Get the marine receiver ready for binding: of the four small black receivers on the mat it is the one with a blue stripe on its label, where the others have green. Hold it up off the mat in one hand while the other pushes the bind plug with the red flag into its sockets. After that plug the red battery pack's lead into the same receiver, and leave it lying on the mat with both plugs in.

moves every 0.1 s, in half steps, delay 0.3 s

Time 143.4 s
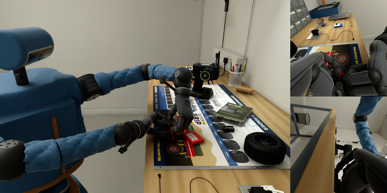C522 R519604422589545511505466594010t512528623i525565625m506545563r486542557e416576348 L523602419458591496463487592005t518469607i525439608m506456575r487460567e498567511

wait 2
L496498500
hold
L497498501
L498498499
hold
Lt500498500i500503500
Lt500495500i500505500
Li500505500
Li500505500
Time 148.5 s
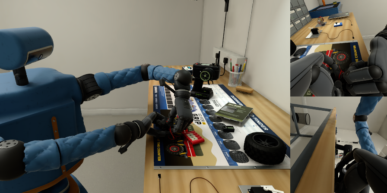C522 R519604422589544511505467594010t512528623i525565625m506545563r486542557e416576348 L523604420458591495463488592000t517465608i524447609m506455564r486458556e497568512

hold
hold
hold
hold
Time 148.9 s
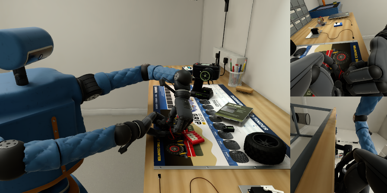C522 R519604422589544511505467594010t512528623i525565625m506545563r486542557e416576348 L523604420458591495463488592000t517465608i524447609m506455564r486458556e497568512

hold
hold
hold
hold
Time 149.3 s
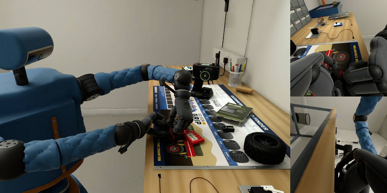C522 R519604422589544511505467594010t512528623i525565625m506545563r486542557e416576348 L523604420458591495463488592000t517465608i524447609m506455564r486458556e497568512

hold
L497504501
L497498501
L497496501
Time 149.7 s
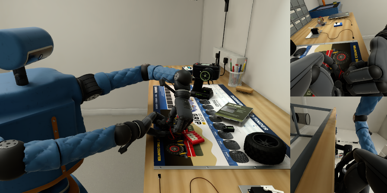C522 R519604422589544511505467594010t512528623i525565625m506545563r486542557e416576348 L523604420458591495463488592000t517465608i524447609m506455564r486458556e497568512

L496492500
hold
hold
hold
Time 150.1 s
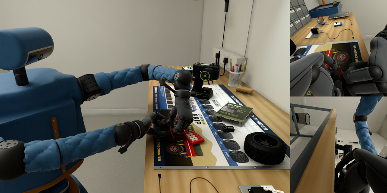C522 R519604422589544511505467594010t512528623i525565625m506545563r486542557e416576348 L523604420458591496463487592000t517465608i524447610m506455564r486458556e497568512

hold
hold
L498494499
Lt504483491i499516489
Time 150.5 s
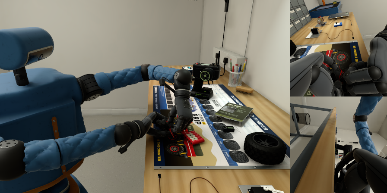C522 R519604422589544511505467594010t512528623i525565625m506545563r486542557e416576348 L522604420458591496463487592000t516464608i524447610m506455564r486458556e497568512

hold
R497498501 L497494501
hold
hold
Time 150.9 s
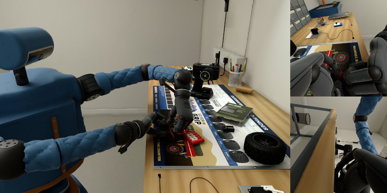C522 R519604422589544511505467594010t511528623i525565625m506545563r486542557e416576348 L523604420458591496463487592000t516464608i524447610m506455564r486458556e497567512

Lt505482490
hold
Li499516488
L498498499t504488492i499511491m500500502r500500502
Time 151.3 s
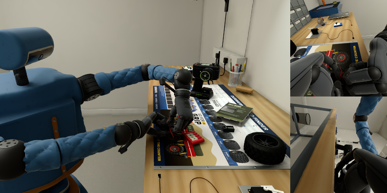C522 R519604422589544511505467594010t511528623i525565625m506545563r486542557e416576348 L523604420458591496463487592000t515464609i524447610m506455564r486458556e497567512

Lt503497497i500500496m500500506r500502506
Lt502504498i501492498m500501510r500501507
L497498501t502505500i501491499
Lt501506500m500500505r500501505
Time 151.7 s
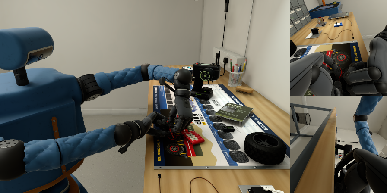C522 R519604422589544511505467594010t511528623i525565625m506545563r486542557e416576348 L523604420458591496463487592000t515464609i524447610m506455564r486458557e497567512

Lt500503500i500497501m500500502
hold
Lr500500501
Li500501500
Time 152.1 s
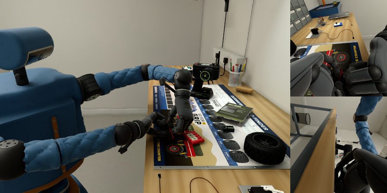C522 R519604422589544511505467594010t511528623i525565625m506545563r486542557e416576348 L523604420458591496463487592004t517468608i525439608m506456574r487459564e497567512

Lt500499500
hold
hold
hold
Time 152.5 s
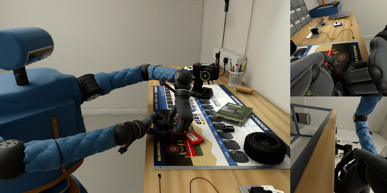C522 R519604422589544511505467594010t511528623i525565625m506545563r486542557e416576348 L523604420458591496463487592006t517470607i525438609m506456575r487460567e497567512

L496498499
hold
hold
hold
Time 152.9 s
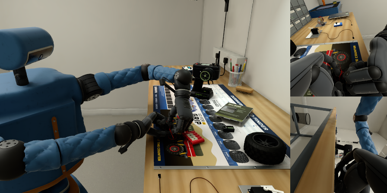C522 R519604422589544511505467594010t511528623i525565625m506545563r486542557e416576348 L523604420458591496463487592005t517469607i525439609m506456575r487460567e497567512

L502492501
L508488503
L516484504
L519480505
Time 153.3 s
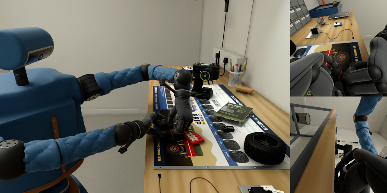C522 R519604422589544511505467594010t511528623i525565625m506545563r486542557e416576348 L523604420458591496463487592005t517468607i525439609m506456575r487460567e497567512

L523472506
L526466512
L525460513e511490487
L522456515e511490487
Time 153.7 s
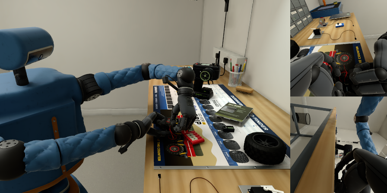C522 R519604422589544511505467594010t511528623i525565625m506545563r486542557e416576348 L526601420458591496463487592005t517468607i525439609m506456575r487460567e498566510

L512472509e506492489
L501488503
hold
hold
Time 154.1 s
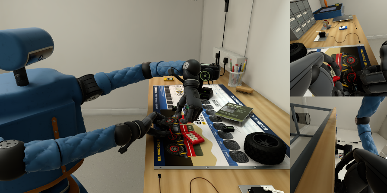C522 R519604422589544511505467594010t511528623i525565625m506545563r486542557e416576348 L532594423458591496463487592005t517468607i525439609m506456575r487460567e499564508

hold
hold
hold
hold
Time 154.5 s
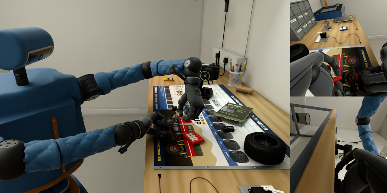C522 R519604422589544511505467594010t511528623i525565625m506545563r486542557e416576348 L533593423458591496463487592005t517468607i525439609m506456575r487460567e500564508

hold
Rt507523493i498478491m500500501
Rt506512497i499488496m500499505r500499503
Rt506497500i500502499m500501507r500498508
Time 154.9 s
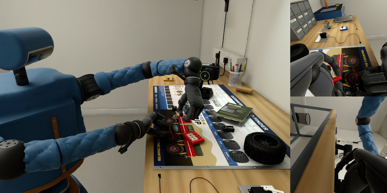C522 R519604422589544511505467594010t511528623i525565625m506545563r486542557e416576348 L533593423458591496463487592005t517468607i525439609m506456575r487460567e500564508

Rt505492501i501508501m500499509r500500507
Rt505491501i501509501m500500507r500500506
Rt505491501i501507501r500499503
Rt505491501i500502500m500500502r500499502
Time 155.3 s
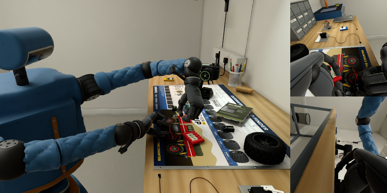C522 R519604422589544511505467594012t513527623i525566624m506544567r487541560e416576348 L533593423458591496463487592005t517468607i525439609m506456575r487460567e500564508

Rt506491501
Rt507491501
Rt507490501i500499500
Rt507490501
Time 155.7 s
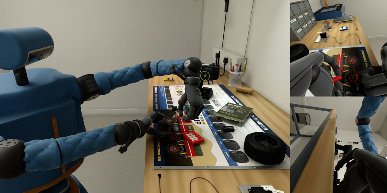C522 R519604422589544511504467594020t514523623i526574625m506544574r487540566e416576348 L533593423458591496463487592005t517468607i525439609m506456575r487460567e500564508

Rt507490501 L497496501
R497500497t508490501 L497494501
Rt508489501 L499492502
R494500498 L499488504
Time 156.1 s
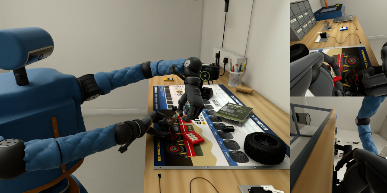C522 R519604422589544511504467594020t515522623i526573625m506544575r487540566e416576348 L533593423458591496463487592005t517468607i525439609m506456575r487460567e500564508

R492500497 L500486506
R487500495 L501482509
R481500495 L502480511
R474496497t507492502 L502476511
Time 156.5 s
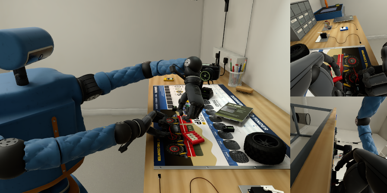C522 R519603422589544511504467594022t516520623i526573625m506544575r487540566e416575348 L533592424458591496463487592005t517468607i525439609m506456575r487460567e500563508

R463490497t507494502 L501474513
R453480495t506496501 L503470514
R446466495t504499500 L503472514
R444450494t500502500 L501476513
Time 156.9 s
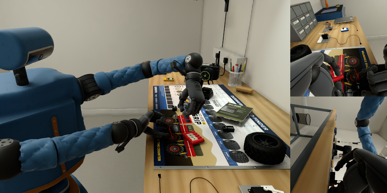C522 R515602422589544511504468594028t518515624i526573625m506544575r487540566e414572343 L534587426458591496463487592005t517468607i525439609m506456575r487460567e499563508

R446440495t495506499 L500480511
R458446497t494506499 L500486506
R479470499t496505499 L499492504
hold
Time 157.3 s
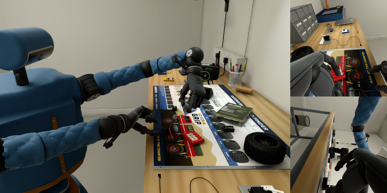C522 R505596421589544511505467594029t523513625i526573625m506544575r487540566e411565337 L535583429458591496463487592005t517468607i525439609m506456575r487460567e499562508

hold
hold
hold
hold
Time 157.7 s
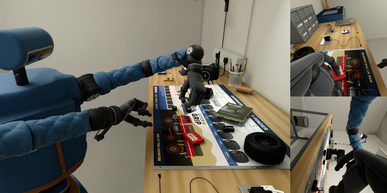C522 R500589420589545511505467594023t517519624i526573625m506544575r487540566e408557335 L536581430458591496463487592005t517468607i525439609m506456575r487460567e499561508

hold
hold
hold
hold
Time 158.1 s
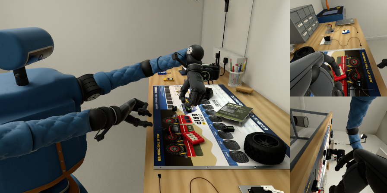C522 R501589420589545511505467594023t517519624i526573625m506544575r487540566e408558335 L536581430458591496463487592005t517468607i525439609m506456575r487460567e499561508

hold
hold
hold
hold
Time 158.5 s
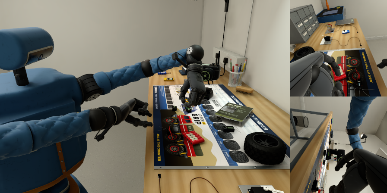C522 R501589420589545511505467594023t517519624i526573625m506544575r487540566e408558335 L536581430458591496463487592005t517468607i525439609m506456575r487460567e499561508

hold
hold
hold
hold
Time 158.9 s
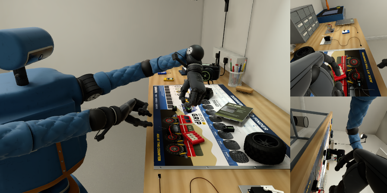C522 R501589420589545511505467594023t517519624i526573625m506544575r487540566e408558335 L536581430458591496463487592005t517468607i525439609m506456575r487460567e499562508

hold
hold
hold
hold
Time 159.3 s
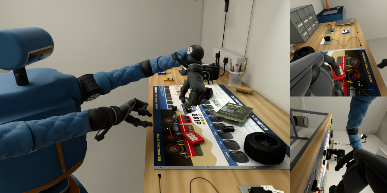C522 R501589420589545511505467594023t517519624i526573625m506544575r487540566e408558335 L536581430458591496463487592005t517468607i525439609m506456575r487460567e499562508

done
